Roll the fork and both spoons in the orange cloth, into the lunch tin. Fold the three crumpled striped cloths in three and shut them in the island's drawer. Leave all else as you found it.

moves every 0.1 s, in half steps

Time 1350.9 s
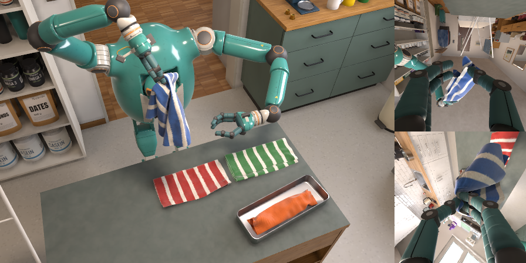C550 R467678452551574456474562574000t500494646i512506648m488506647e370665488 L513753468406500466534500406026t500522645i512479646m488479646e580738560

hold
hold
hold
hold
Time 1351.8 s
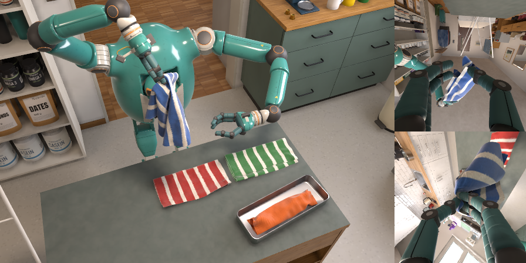C550 R467678452551574456474562574000t500494646i512506648m488506647e370665488 L513753468406500466534500406026t500522645i512479646m488479646e580738560

R500496500500488498500 L494500503499500504500
R500492500498478498500 L491498506496500511500
R498490498498474498500 L487498507494500513500
R498490500497474496500 L487498507494500513500
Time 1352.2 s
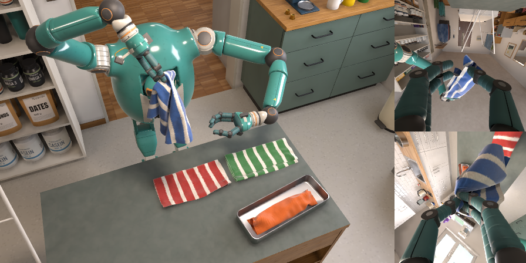C550 R467676452558573464463563568000t500494646i512506648m488506647e368667486 L511753469406492467534500406026t500522645i512479646m488479646e580741560

R498490502497474496500 L489500506496500513500
R500492502498474498500 L487500509496500513500
R500492500498476498500 L487500509496500513500
R500490500498474498500 L487500507494500513500
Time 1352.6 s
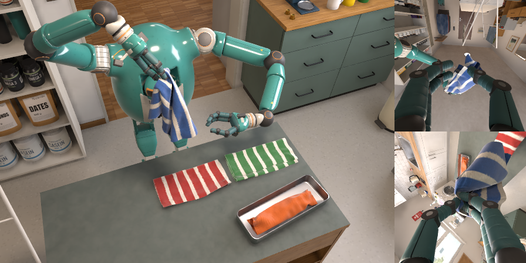C550 R468674453565571475452565559000t500494646i512506648m488506647e367670483 L508752470407482467534500406026t500522645i512479646m488479646e579746561

R498490500498474498500 L487498507494500513500
R498492500497474496500 L487498507496500513500
R500490500497474496500 L487498507494500513500
R500490500498474498500 L485500507495500515500
